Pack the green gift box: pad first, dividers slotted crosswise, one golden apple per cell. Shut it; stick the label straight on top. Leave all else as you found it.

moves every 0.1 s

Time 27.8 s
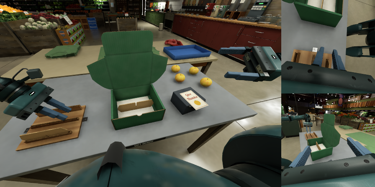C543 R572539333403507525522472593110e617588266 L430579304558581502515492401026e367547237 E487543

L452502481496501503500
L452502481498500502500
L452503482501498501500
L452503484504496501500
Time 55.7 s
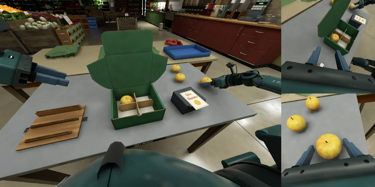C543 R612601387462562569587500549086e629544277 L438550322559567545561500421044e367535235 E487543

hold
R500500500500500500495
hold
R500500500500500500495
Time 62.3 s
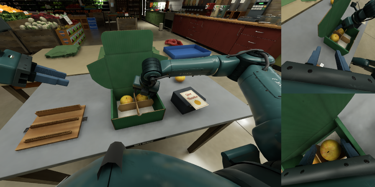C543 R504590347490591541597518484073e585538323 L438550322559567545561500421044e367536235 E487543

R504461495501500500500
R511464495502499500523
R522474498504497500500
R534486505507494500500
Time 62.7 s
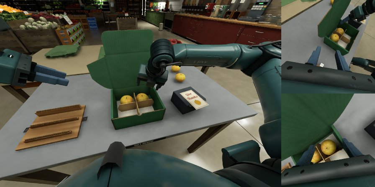C543 R511577346489589545598518489089e591532320 L438549322559567545561500421044e367536235 E487543

R544497510510492499500
R550503514511492499500
R551506517510493498500e547510459
R551508520509494497500e540509458
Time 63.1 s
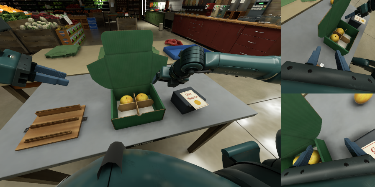C543 R533578353484581556598517503096e612536304 L438550322559567545561500421044e367536235 E487543

R550509523508495496500e533510460
R550509524508496495500e526509463
R549509524508496495500
R547508526509495496500
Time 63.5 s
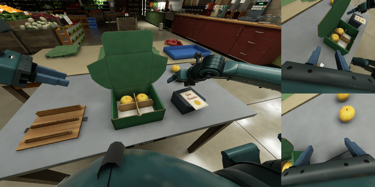C543 R554583363485575565599510511096e624540288 L438550322559567545561500421044e367536235 E487543

R545508530509494496500
R542508533510494496500
R538507534511495497500
R530505529510496497500
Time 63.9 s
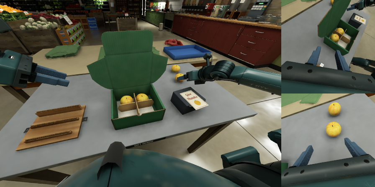C543 R572586378483565574598503521096e628542279 L438550322559567545561500421044e367536235 E487543

R521503521507497498500
R512502512504498499500
hold
R500500501
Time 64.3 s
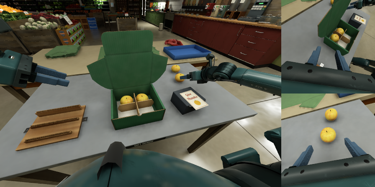C543 R576587382482561577597500524096e629543278 L438550322559567545561500421044e367536235 E487543

hold
hold
R499503504
R497508509
R495514517
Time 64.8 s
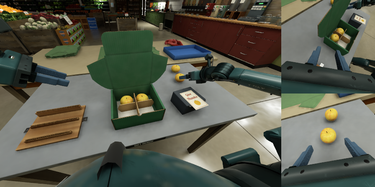C543 R576588383482561577597500523096e628543280 L438550322559567545561500421044e367536235 E487543

R494518523
R494520526
R494520525501500500495e487502525
R495517521
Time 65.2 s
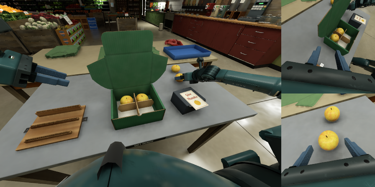C543 R573597394482561577597500524092e622545291 L438550322559567545561500421044e367536235 E487543

R496512517500500500495
R498509511500500500495
R498505507500500500500
R499502503
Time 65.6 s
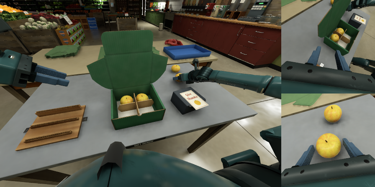C543 R571601400481561577597500524086e619545296 L438550322559567545561500421044e367536235 E487543

hold
hold
R500500500500500500495
R500500500
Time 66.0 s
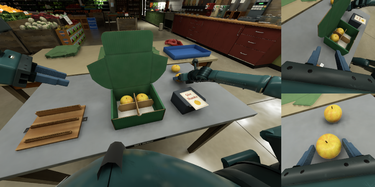C543 R571601400481561577597500524082e619546296 L438550322559567545561500421044e367536235 E487543

R500500500500500500495
hold
R500500500500500500495
hold
